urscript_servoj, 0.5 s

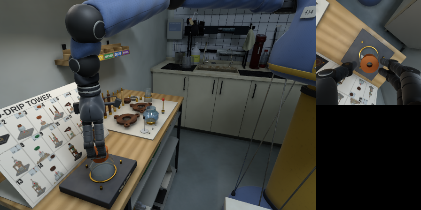R joints 91 3 -114 54 -70 15 53, 955 35 147, -1 2 -100, -1 100 2, 58, tips 0 -41 177, 15 40 178, -15 39 178. Torso joints 835. Base. Camera 873 518 492, -21 -89 -40, -97 23 1
servoj([1.5884, 0.0585, -1.9942, 0.9468, -1.2194, 0.2688, 0.9173])
rq_move(157)
set_thumb([0.000, -0.041, 0.177])
set_index([0.015, 0.040, 0.178])
set_middle([-0.015, 0.039, 0.178])
set_torso([0.835])
set_base([0.000, 0.000, 0.0000])

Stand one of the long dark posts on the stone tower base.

servoj([1.6521, 0.1744, -2.0016, 1.0254, -1.2487, 0.2946, 0.8502])
rq_move(156)
set_index([0.015, 0.041, 0.178])
set_middle([-0.015, 0.040, 0.178])
set_torso([0.840])
set_base([0.000, 0.000, -0.0003])
